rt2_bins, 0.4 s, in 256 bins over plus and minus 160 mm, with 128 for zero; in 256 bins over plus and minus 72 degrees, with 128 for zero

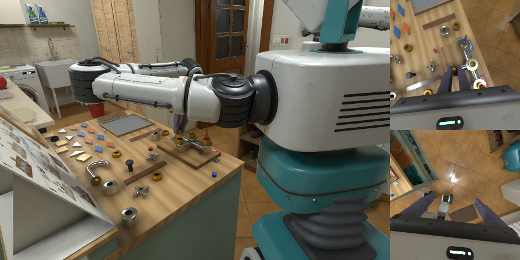R 384 -216 260, 0 0 -100, 0 -100 0, 128. L 418 311 119, 35 14 -93, 37 -93 0, 17. Base. Camera -369 389 481, 89 -16 -42, -18 -98 -2

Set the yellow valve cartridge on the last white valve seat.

0 128 128 128 128 128 128 0 128 128 126 128 128 128 236 128 128 128
